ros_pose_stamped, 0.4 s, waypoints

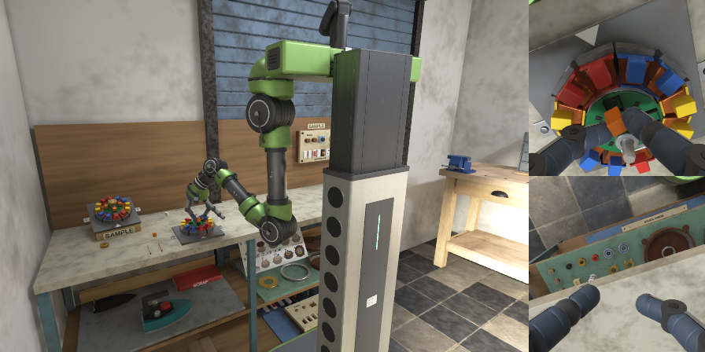R 267 -479 99, 0 0 -100, 24 97 1, 66, tips 0 -21 146, 12 104 128, -12 21 147. L 395 384 80, 14 1 -99, 45 89 7, 52, tips 0 12 146, 12 -103 128, -12 -9 143. Base. Camera -701 689 519, 85 -48 -23, -50 -87 -1
right_pose: {position: {x: 0.2670, y: -0.4787, z: 0.0987}, orientation: {x: 0.123, y: 0.992, z: 0.002, w: 0.001}}
right_gripper: {position: 0.0664}
right_thumb: {thumb_x: 0.0000, thumb_y: -0.0212, thumb_z: 0.1456}
right_index: {index_x: 0.0115, index_y: 0.1037, index_z: 0.1281}
right_middle: {middle_x: -0.0115, middle_y: 0.0210, middle_z: 0.1470}
left_pose: {position: {x: 0.3950, y: 0.3842, z: 0.0801}, orientation: {x: 0.233, y: 0.970, z: 0.020, w: 0.069}}
left_gripper: {position: 0.0517}
left_thumb: {thumb_x: 0.0000, thumb_y: 0.0124, thumb_z: 0.1464}
left_index: {index_x: 0.0115, index_y: -0.1034, index_z: 0.1284}
left_middle: {middle_x: -0.0115, middle_y: -0.0093, middle_z: 0.1432}
base: {forward: 0.0000, left: 0.0000, turn_left: 0.000}

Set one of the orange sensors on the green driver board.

right_pose: {position: {x: 0.2671, y: -0.4788, z: 0.0987}, orientation: {x: 0.123, y: 0.992, z: 0.003, w: 0.001}}
right_gripper: {position: 0.0658}
right_thumb: {thumb_x: 0.0000, thumb_y: -0.0214, thumb_z: 0.1458}
right_index: {index_x: 0.0115, index_y: 0.1040, index_z: 0.1284}
right_middle: {middle_x: -0.0115, middle_y: 0.0209, middle_z: 0.1470}
left_pose: {position: {x: 0.3955, y: 0.3843, z: 0.0759}, orientation: {x: 0.233, y: 0.970, z: 0.018, w: 0.071}}
left_gripper: {position: 0.0368}
left_thumb: {thumb_x: 0.0000, thumb_y: 0.0070, thumb_z: 0.1447}
left_index: {index_x: 0.0115, index_y: -0.1060, index_z: 0.1259}
left_middle: {middle_x: -0.0115, middle_y: -0.0028, middle_z: 0.1403}
base: {forward: -0.0001, left: 0.0002, turn_left: 0.000}
